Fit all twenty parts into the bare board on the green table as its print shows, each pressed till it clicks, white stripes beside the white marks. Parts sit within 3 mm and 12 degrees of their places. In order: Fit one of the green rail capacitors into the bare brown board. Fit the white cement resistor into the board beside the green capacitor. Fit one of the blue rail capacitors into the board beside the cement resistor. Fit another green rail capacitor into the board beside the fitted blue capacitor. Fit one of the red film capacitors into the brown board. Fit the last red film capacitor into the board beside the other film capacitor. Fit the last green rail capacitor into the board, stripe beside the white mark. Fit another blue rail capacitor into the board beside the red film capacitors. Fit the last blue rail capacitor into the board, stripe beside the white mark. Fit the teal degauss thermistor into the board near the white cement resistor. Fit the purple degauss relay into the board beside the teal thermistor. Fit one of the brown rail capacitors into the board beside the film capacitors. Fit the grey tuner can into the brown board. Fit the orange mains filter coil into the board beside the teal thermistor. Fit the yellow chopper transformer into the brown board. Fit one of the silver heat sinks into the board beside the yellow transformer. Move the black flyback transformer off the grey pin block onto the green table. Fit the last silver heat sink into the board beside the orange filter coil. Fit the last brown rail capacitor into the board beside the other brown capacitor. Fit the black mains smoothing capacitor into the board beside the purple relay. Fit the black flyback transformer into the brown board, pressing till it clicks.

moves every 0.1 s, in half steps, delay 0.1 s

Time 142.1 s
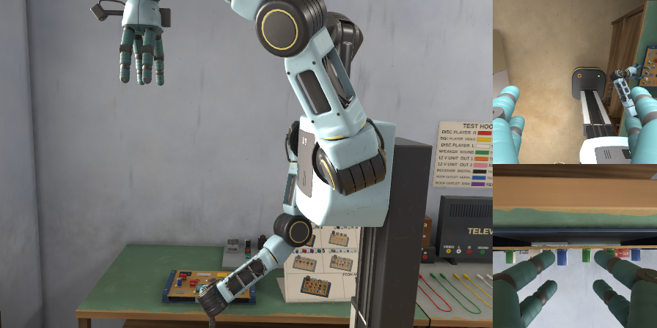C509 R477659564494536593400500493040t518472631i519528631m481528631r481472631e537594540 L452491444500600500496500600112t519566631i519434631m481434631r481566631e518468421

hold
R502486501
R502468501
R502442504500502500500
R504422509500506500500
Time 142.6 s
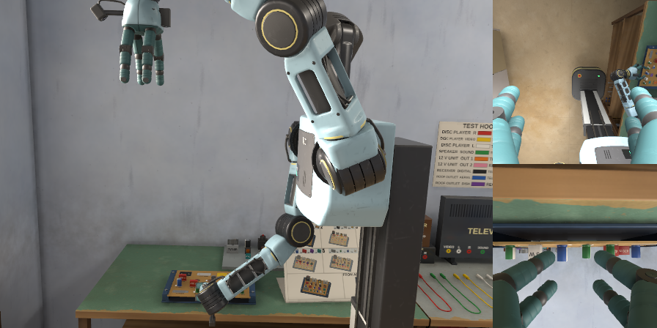C509 R477657564494536593400500493040t518472631i519528631m481528631r481472631e539595540 L452491444500600500496500600112t519566631i519434631m481434631r481566631e518468421

R506404529497516501500
R511394551496528500500
R516394578493538500500e517500503
R522400595493544500500e503500502
R526410607492548502500e491500495
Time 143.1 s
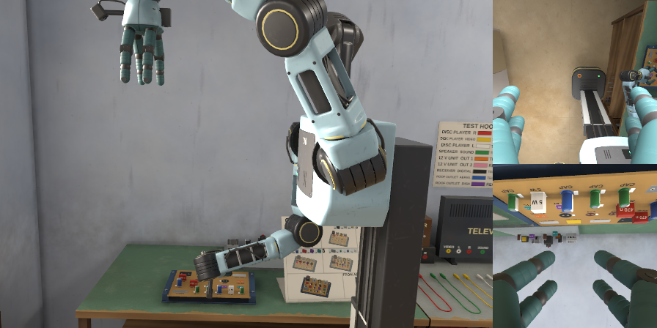C509 R479637572508540591400500508040t518472631i519528631m481528631r481472631e546596543 L452491444500600500496500600112t519566631i519434631m481434631r481566631e518468421

R531420612493548503500e479500497
R534432614493550503500e469500500
R538442612493550503500e457498497
R540452608492550505500e452498506
R543460603492550505500e445496506
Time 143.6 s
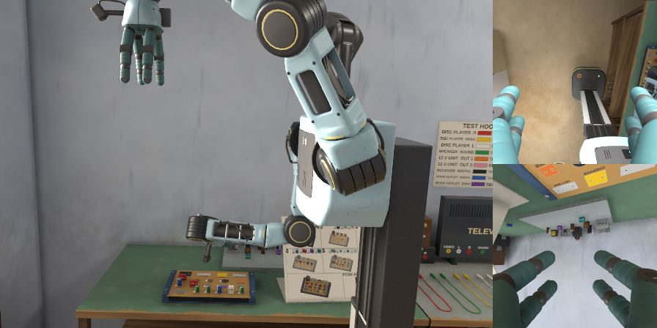C509 R485623594536546581409500541040t518472631i519528631m481528631r481472631e542595542 L452491444500600500496500600112t519566631i519434631m481434631r481566631e518468421

R546466598491550506500e442494511
R551474594491550506500e439490512
R557484588493548508500e441488516
R561494581493548508500e440488518
R564508572493548508500e445488518
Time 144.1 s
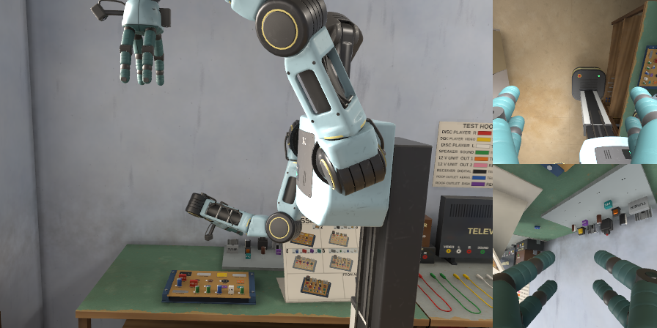C509 R495618614559553561428500569040t518472631i519528631m481528631r481472631e531594544 L452491444500600500496500600112t519566631i519434631m481434631r481566631e518468421

R566522561493548508500e445486521
R565540546495548509500e450484521
R558554535497548510500e452482522
R546560521497544510500e453482520
R533558511497540510500e459484525
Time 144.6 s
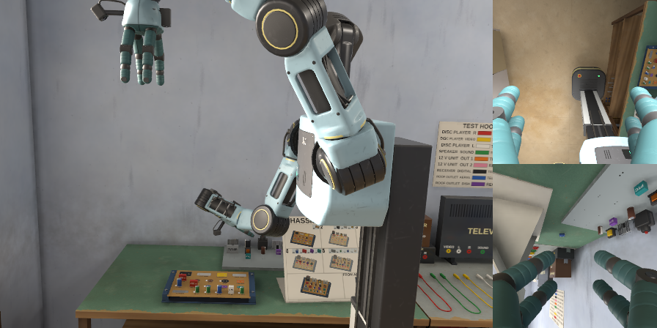C509 R507624624573558537455500589040t518472631i519528631m481528631r481472631e521591548 L452491444500600500496500600112t519566631i519434631m481434631r481566631e518468421

R523550505498532508500
R515538502499524506500
R510524499500514504500
hold
R503504499499502502500
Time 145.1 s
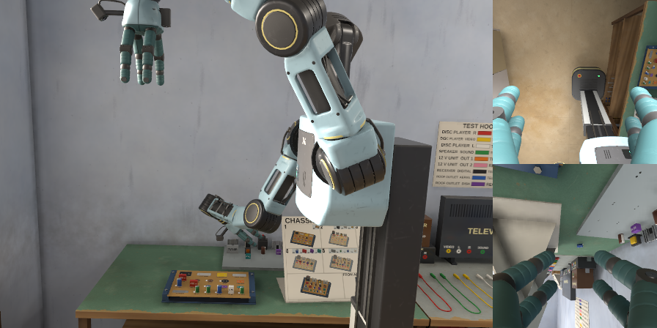C509 R511633625576561522473499596040t518472631i519528631m481528631r481472631e515589553 L452491444500600500496500600112t519566631i519434631m481434631r481566631e518468421

hold
hold
R501498498
R503498499501500503500
R506502506504502505500
R512512519508506510500e513506517
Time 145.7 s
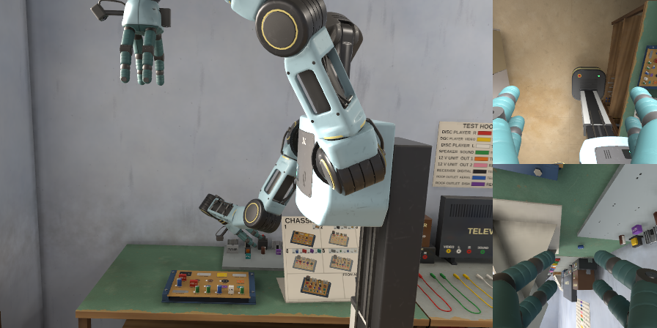C509 R511633625575562521474500596040t518472631i519528631m481528631r481472631e515589553 L452491444500600500496500600112t519566631i519434631m481434631r481566631e518468421

R518520536516512517500e527510533
R524528554521518527500e544516547
R528532570528522535500e557516560
R531532584532526543500e573514572
R529528595536530549500e586508582
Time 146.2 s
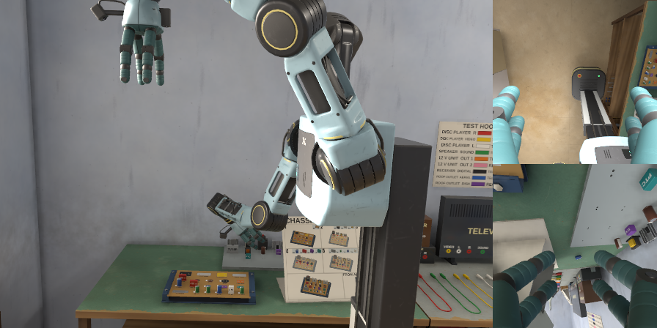C509 R514638635567570522485484598040t518472631i519528631m481528631r481472631e521591560 L452491444500600500496500600112t519566631i519434631m481434631r481566631e518468421

R524522599536534557500e597500591
R517510599535538561500e604488598
R507500593530540563500e609474601
R496488580523540563500e610458604
R486480562512542561500e604444603
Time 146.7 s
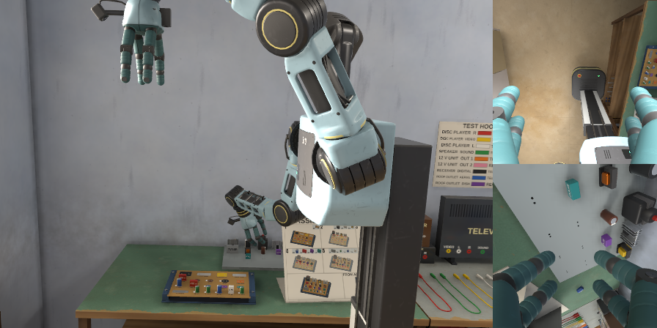C509 R517642655543586526520462590040t518472631i519528631m481528631r481472631e539591578 L452491444500600500496500600112t519566631i519434631m481434631r481566631e518468421

R478474540503544558500e594430599
R472472516492546551500e581420594
R470470491483548544500e568412585
R472472474477548535500e554410577
R474474458472548527500e539412568
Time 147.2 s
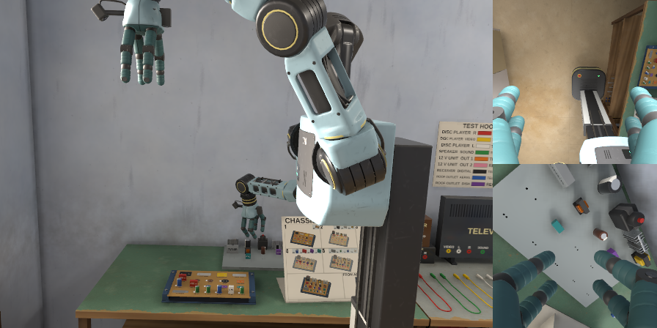C509 R512639661519596518555474579040t518472631i519528631m481528631r481472631e557578598 L452491444500600500496500600112t519566631i519434631m481434631r481566631e518468421

R478478452470546519500e523418558
R483482447469542512500e512428547
R485484451473538507500e503438537
R491488457477530503500e500452528
R494490468483522501500e498466520
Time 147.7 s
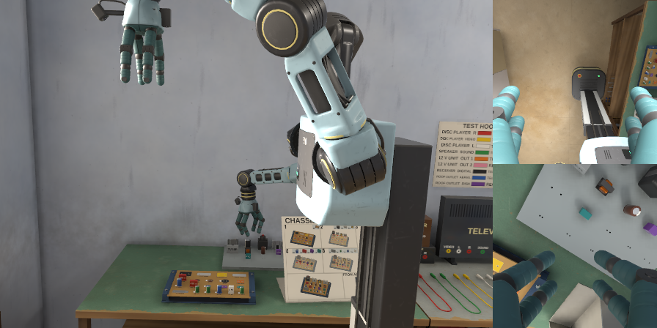C509 R507635651508599494580497559040t518472631i519528631m481528631r481472631e562562610 L452491444500600500496500600112t519566631i519434631m481434631r481566631e518468421

R498494480
R500496488496506500500
hold
hold
hold
hold
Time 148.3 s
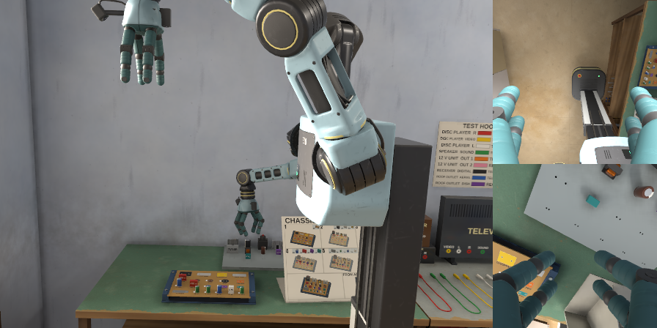C509 R506634647508599488585500553040t518472631i519528631m481528631r481472631e562557612 L452491444500600500496500600112t519566631i519434631m481434631r481566631e518468421

hold
hold
R502496497
hold
hold
R502498497
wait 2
B496500500
B485500500
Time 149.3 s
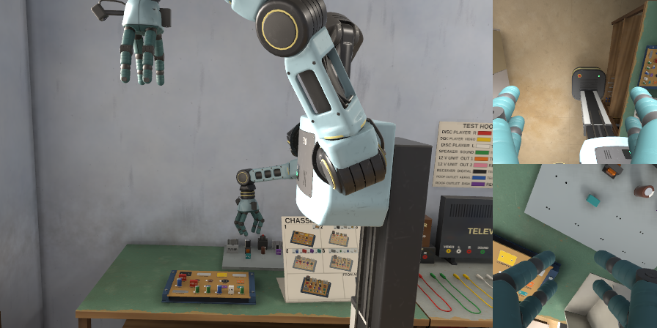C509 R506634647508599488585500553040t518472631i519528631m481528631r481472631e562557612 L452491444500600500496500600112t519566631i519434631m481434631r481566631e518468421

B470501500
B456501501
B446502501
B441502501
B443502501
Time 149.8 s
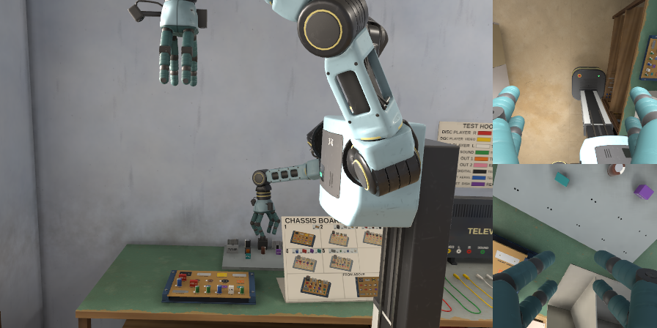C509 R526634647508599488585500553040t518472631i519528631m481528631r481472631e580557612 L473491444500600500495500600112t519566631i519434631m481434631r481566631e536468421

B450501501
B462501500
B477500500
hold
hold
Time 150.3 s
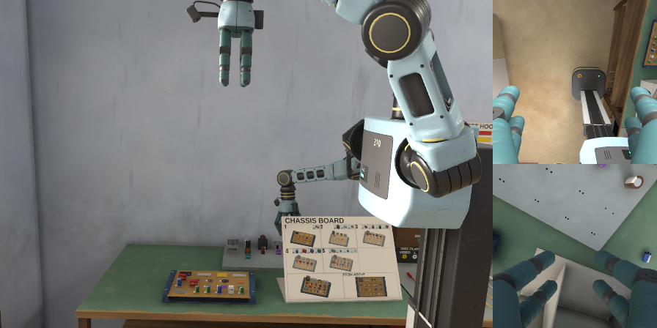C509 R547633648508599488585500553040t518472631i519528631m481528631r481472631e602557613 L495491445500600500495500600112t519566631i519434631m481434631r481566631e558468422

hold
hold
hold
hold
hold
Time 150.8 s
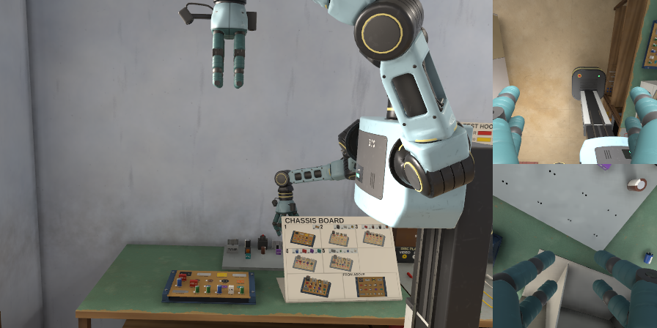C509 R545634648508599488585500553040t518472631i519528631m481528631r481472631e602557613 L492491445500600500495500600112t519566631i519434631m481434631r481566631e558468422

hold
hold
hold
hold
hold
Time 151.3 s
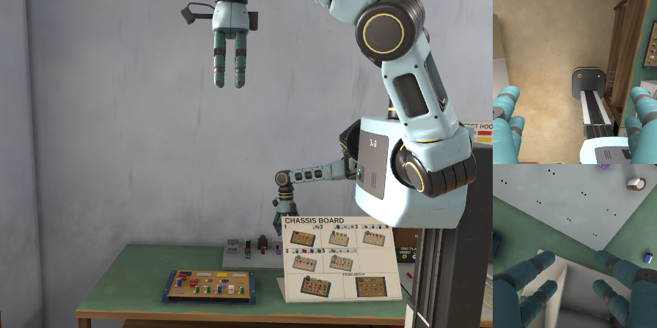C509 R545634648508599488584499553040t518472631i519528631m481528631r481472631e602557613 L492491445500600500495500600112t519566631i519434631m481434631r481566631e558468422

R498502508t500504500i500496500m500496500r500504500
R489510519t500505500i500495500m500494500r500505500
R486530534t500505500i500495500r500505500
R497550543500500500500t500501500i500499500m500498500r500501500
R531568542498500499500t500507498i500490497m500489497r500510497
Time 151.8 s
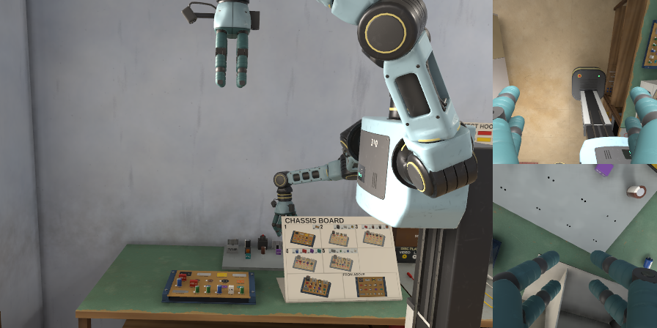C509 R544637651508599487584500554030t518477631i519524631m481523631r481476631e598558614 L493491445500600500495500600112t519566631i519434631m481434631r481566631e558468422

R567576536t500501500i500499500m500498500r500501500
R601574522498500499500t500508498i500487497m500487496r500513497
R622568507t500499501i500502501m500503501r500498501
R634558495498500499500
R640550489
